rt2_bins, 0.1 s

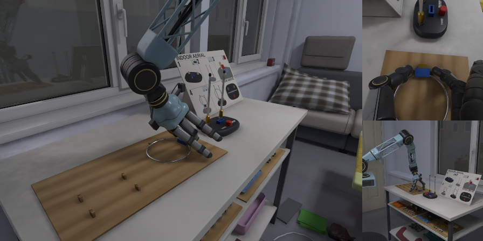R 687 104 34, 15 -56 -82, -97 -25 0, 47, tips 0 -37 176, 30 122 160, 0 34 178, -30 123 158. Camera 152 457 352, 78 -50 -38, -54 -84 0

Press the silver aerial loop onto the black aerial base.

0 128 128 127 128 128 128 176 128 128 128 128 128 128 128 128 128 128 128 128
